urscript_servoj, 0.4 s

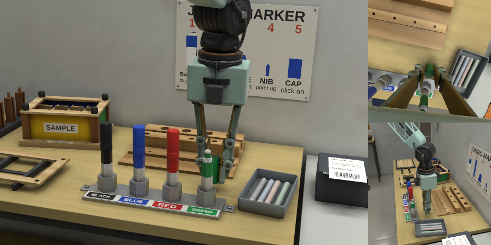R joints 28 54 84 0 42 -31, 831 -416 46, 0 0 -100, 5 -100 0, 23. Torso joints 144. Camera -163 -594 508, 92 23 -33, 25 -97 2
servoj([0.4803, 0.9385, 1.4594, 0.0035, 0.7417, -0.5332])
rq_move(221)
set_torso([0.144])

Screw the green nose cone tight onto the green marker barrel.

servoj([0.4794, 0.8821, 1.4422, -0.0003, 0.8210, -1.1664])
rq_move(255)
